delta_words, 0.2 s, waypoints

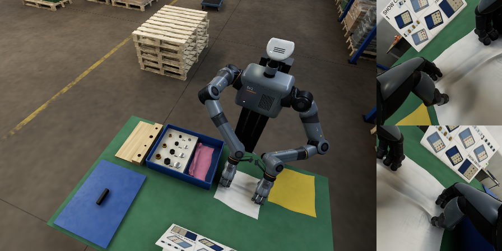R 270 1124 539, -1 100 0, -46 -1 -89, 35, tips 17 21 123, 26 72 125, 6 72 125, -15 72 121. L 423 1126 458, 0 100 0, 47 0 88, 50, tips 17 -13 124, 27 -80 125, 6 -80 125, -16 -80 121. Base. Camera 1985, 2 76 65, 100 -3 0

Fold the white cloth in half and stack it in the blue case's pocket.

R near 1 tipnear 1 open 1t500500500i500499500m500500500r500499500 L up 1 ccw 1 close 1t500500500i500500500m500500500r500500500 B500500499
